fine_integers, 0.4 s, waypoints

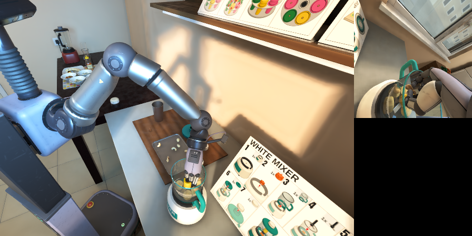R 135 -580 195, 0 0 -100, -99 -16 0, 1, tips 15 28 91, 16 46 91, 6 38 53, -8 36 48. Base. Camera -191 -677 726, 70 35 -62, 44 -90 -1
13450,-58016,19548,23934,-20337,-6,100,1453,2815,9059,1604,4592,9082,563,3758,5340,-838,3562,4791,0,0,0

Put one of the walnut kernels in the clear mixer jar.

13399,-58045,20738,23941,-20337,-1,145,1453,2717,9058,1596,4696,9083,563,3760,5331,-834,3485,4859,0,1,-2
